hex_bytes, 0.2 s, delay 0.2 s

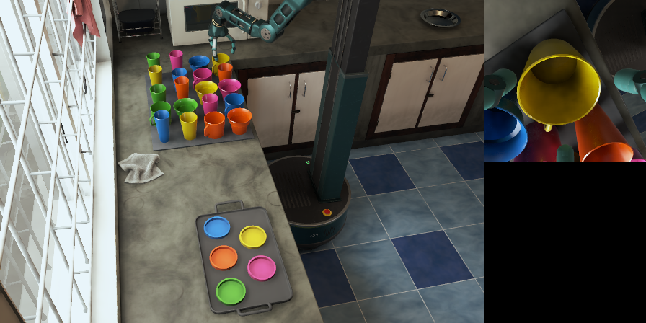R -88 1250 2076, 12 98 -13, 64 -18 -75, 98, tips 0 -57 152, 50 29 152, -50 29 152. Base. Camera 1375, 1 69 72, 100 -1 0

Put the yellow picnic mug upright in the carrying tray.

8097ED8558008008007AB8008788007967CB80086A7CB800800800800
